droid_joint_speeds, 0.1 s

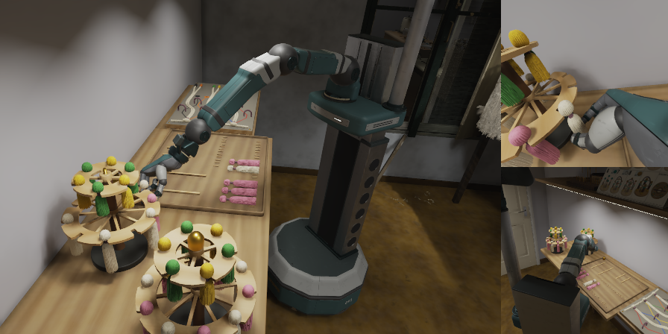R joints -7 71 54 5 75, 875 134 90, 44 64 -63, 68 -70 -24, 10, tips 16 29 124, 16 63 126, 6 45 63. Torso joints 708. Base. Camera 1049 901 658, -47 -72 -51, -85 52 6

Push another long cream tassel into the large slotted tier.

[-0.03, 0.21, -0.44, 0.26, 0.02, 1.00, 0.000, 0.000, 0.000, 0.000, 0.000, 0.000, 0.000, 0.000, 0.000, 0.000, 0.000, 0.000, 0.00]
